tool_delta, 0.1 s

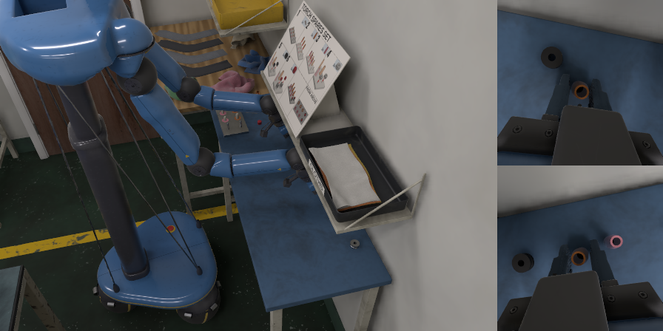R 231 1174 1119, 49 86 11, 21 0 -98, 30. L 149 1175 1432, 49 87 11, 22 0 -98, 30. Base. Camera 1196, -3 68 74, 100 4 0

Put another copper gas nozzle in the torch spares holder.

R500500500500500500470 L500500500500500500470 B500500500
